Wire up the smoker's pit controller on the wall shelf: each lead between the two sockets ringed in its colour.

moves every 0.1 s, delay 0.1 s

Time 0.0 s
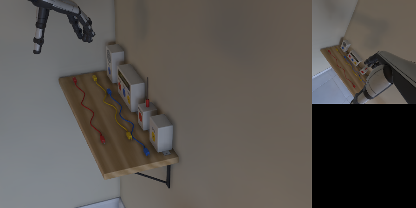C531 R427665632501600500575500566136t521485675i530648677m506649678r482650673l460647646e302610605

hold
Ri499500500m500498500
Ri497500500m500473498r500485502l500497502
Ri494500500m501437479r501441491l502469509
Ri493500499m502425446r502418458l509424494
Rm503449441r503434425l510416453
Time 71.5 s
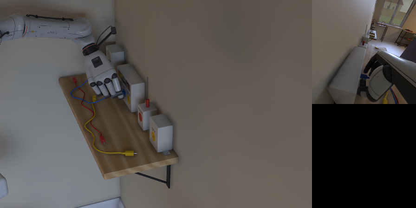C531 R468747689540591507525496403011t524544654i525590657m509562605r486557594l469555584e360667644

R494490497500499500500l501500500
R490486496500498500500
R483484494500496500500
R479487492500494500500
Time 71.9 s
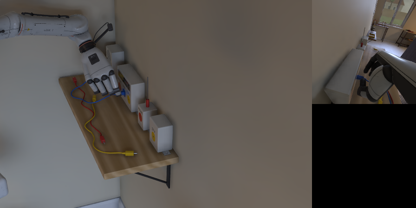C531 R464742688540591508528496404011t524544654i525590657m509562605r486557594l470555585e356664640

R482491492500495500500
R489494495500497500500
R495497498
R498499499
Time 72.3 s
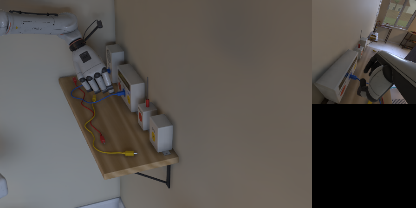C531 R459739686540591510533496406011t524544654i525590657m509562605r486557594l470555585e350661635

hold
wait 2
R498500499500497501500t500499501
R497501499500494501500
R495501499501490500500
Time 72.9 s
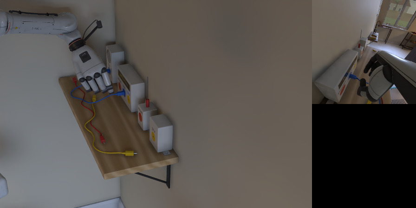C531 R458739686538592511536496407011t524543655i525590657m509562605r486557594l470555585e349661633

R493503499501486500500
R491503498500483500500
R491503498500482501500
R491503499500482501500
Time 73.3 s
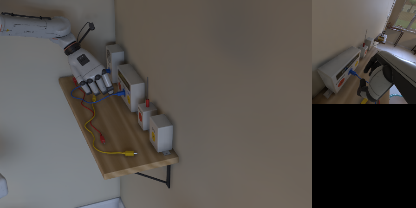C531 R455741686535592519556496417012t524543655i525590657m509562605r486557594l470555585e342658625

R491503499500482500500
R491503499500482500500
R491504499500481501500
R491504499500482501500
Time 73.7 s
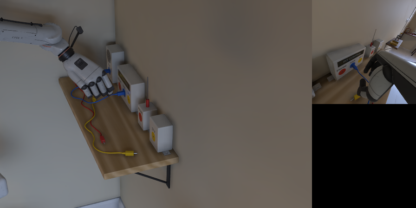C531 R451743686527592528577496436012t524543655i525590657m509562605r486557594l470555585e334657617

R491503499500482500500
R492503499500482501500
R492504499500482501500
R492504500501482500500
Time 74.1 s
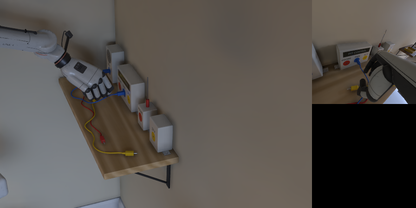C531 R447745687518593533591497460012t524543655i525590657m509562605r486557594l470555585e328657611

R492504500501482500500
R492503499500484501500
R493503499500485501500
R495502500500489500500
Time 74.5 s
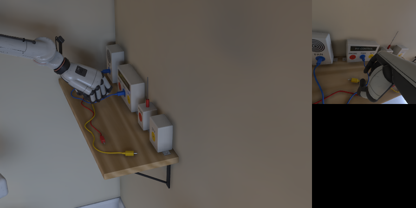C531 R443747687508593536599497485012t524543655i525590657m509562605r486557594l470555585e324657609

R498501500500493500500
hold
R500499499
hold
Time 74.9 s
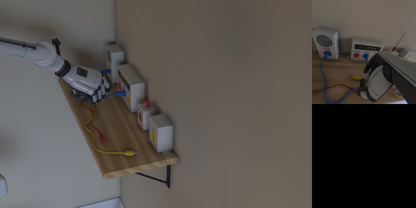C531 R442748687505593537600497494011t524543655i525590657m509562605r486557594l470555585e323657609

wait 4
R499500500
hold
R500500500
hold
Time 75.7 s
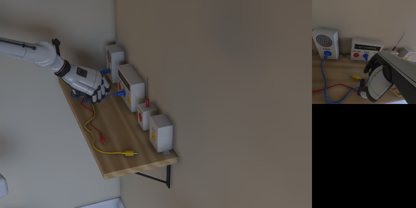C531 R442748687505593537600498494011t524543655i525590657m509562605r486557594l470555585e323657609

hold
R501501504500497500500
R502504508501493500500
R504507512501490500500
R505509515501489499500
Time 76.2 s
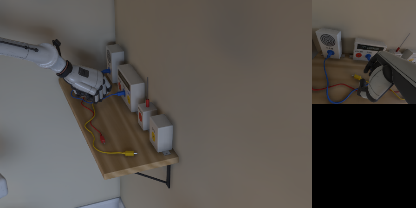C531 R442749691501593537600498503012t524543655i525590657m509562605r486557594l470555585e326657611

R504510512501491499500
R502510506501495499500
R500510502
R499509500
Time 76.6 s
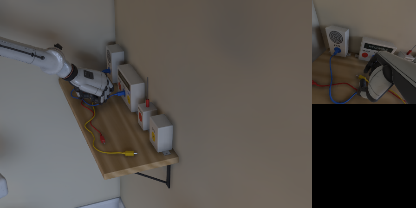C531 R443754694499593538599496512011t524543655i525590657m509562605r486557594l470555585e331656613

R499507499
R500505499
hold
R499502500t499500500
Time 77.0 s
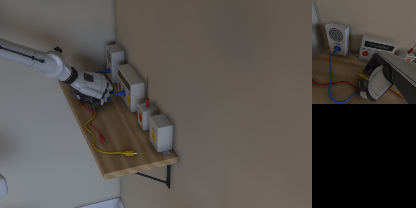C531 R443756694499592538599496512011t525543655i525590657m509562605r486557594l470555585e331656614

hold
Rt499500500
Rt499503500i500497500
Rt500505500i501495500
R500501500i501495500
Ri501495500
Rt499502500i500495500
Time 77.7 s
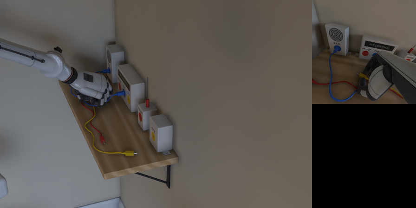C531 R443756694499592538599496512005t525547654i526585657m509562605r486557594l470555585e331656614

Rt499502500i500495500
Rt499503500i500495500
Rt499499500i500499499
Rt500502499i501496498m500500499r500500499l500500499
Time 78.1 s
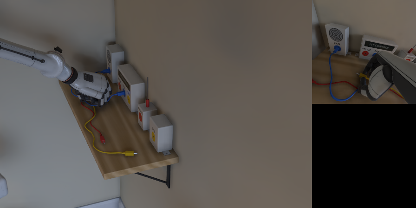C531 R443756694499592538599496512001t525549655i526581658m509561605r486557594l470555585e331656614

R500500500t500506497i501493496m500500496r500500496l500501497
R499497500t501512495i502488494m500500495r500500496l501500496
R500494499t501514494i502487493m500500495r500500496l501501496
R501489498500501501500t501509497i502491496m500500495r500500496l501501496
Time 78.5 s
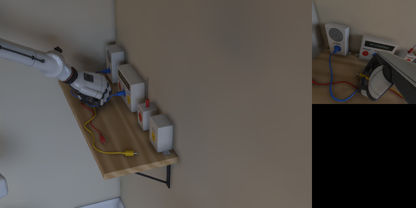C531 R443755694499592538599496512000t524550654i526579656m509562601r486557590l470556581e331656613

R501485498500503501500t501507498i501493497m500500496r500501496l501501497
R503483496500507502500t501508497i501492496m500500496r500501496l500501497
R505484494500511504500m500500496r500501496l500501497
R506486491500514505500t502510496i502490495m500500496r500501496l500501497
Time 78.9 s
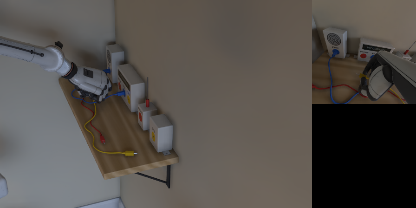C531 R444749693499592538600499504000t524550654i526579657m509562595r486557585l470558577e329656612

R507488490499516505500t502512495i502489494m500501496r500501496l500501497
R507492490500517505500t502513494i503487493r499501497
R506495489500518505500t502515493i503486492m500502498r499502498l500501498
R505498489501518505500t502516493i503484491
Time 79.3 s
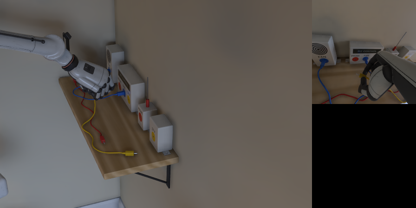C531 R448745689502592539598507479000t524550654i527579657m509563590r486559581l469559573e330656613

R504499489501517505500m500501499r500502499
R504500489501517505500r500502499
R504500488502517505500
R504500489502517505500
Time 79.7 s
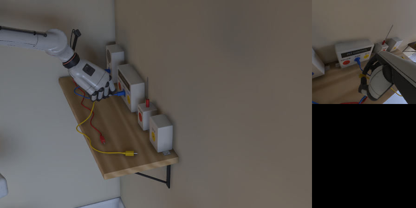C531 R450744684505591540588515454000t524551654i527579657m509564589r486561579l469560572e332656614

R504499489502517505500
R504500489502517504500
R504501489503517504500
R504500489503517504500
